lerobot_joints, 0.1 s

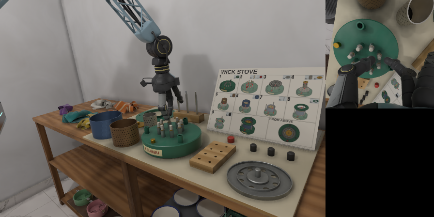R joints -11 42 -8 102 13 34 -45, 742 73 139, 4 4 -100, 77 64 6, 22, tips 0 -24 176, 30 124 158, 0 21 178, -30 123 159. Torso joints 597. Camera 294 -674 419, 47 83 -28, 85 -52 -12
{"j1.pos": -11.1, "j2.pos": 42.1, "j3.pos": -7.7, "j4.pos": 101.8, "j5.pos": 12.6, "j6.pos": 34.3, "j7.pos": -44.7, "grip.pos": 14, "thumb_x.pos": 0.0, "thumb_y.pos": -23.8, "thumb_z.pos": 175.7, "index_x.pos": 30.3, "index_y.pos": 124.2, "index_z.pos": 157.5, "middle_x.pos": 0.0, "middle_y.pos": 21.4, "middle_z.pos": 177.9, "ring_x.pos": -30.3, "ring_y.pos": 123.0, "ring_z.pos": 158.5, "t1.pos": 597.4}

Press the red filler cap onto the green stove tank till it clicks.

{"j1.pos": -11.3, "j2.pos": 41.5, "j3.pos": -8.0, "j4.pos": 101.6, "j5.pos": 12.5, "j6.pos": 35.2, "j7.pos": -44.5, "grip.pos": 14, "thumb_x.pos": 0.0, "thumb_y.pos": -23.6, "thumb_z.pos": 175.7, "index_x.pos": 30.3, "index_y.pos": 124.3, "index_z.pos": 157.3, "middle_x.pos": 0.0, "middle_y.pos": 21.8, "middle_z.pos": 177.8, "ring_x.pos": -30.3, "ring_y.pos": 124.5, "ring_z.pos": 157.4, "t1.pos": 597.2}
